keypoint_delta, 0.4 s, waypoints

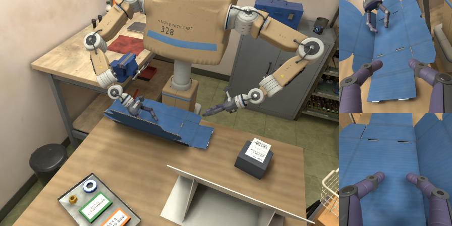R -45 859 855, 77 57 -28, -34 1 -94, 37, tips 0 -27 146, 0 26 146. L 210 780 853, -83 55 12, 38 40 83, 44, tips 0 30 146, 0 -30 147. Base. Camera 887, 3 68 73, 100 -4 0

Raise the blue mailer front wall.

R505519491500502504502501503t500500501i500500500 L470517598515526478501504488t500500500i500501499 B500500500
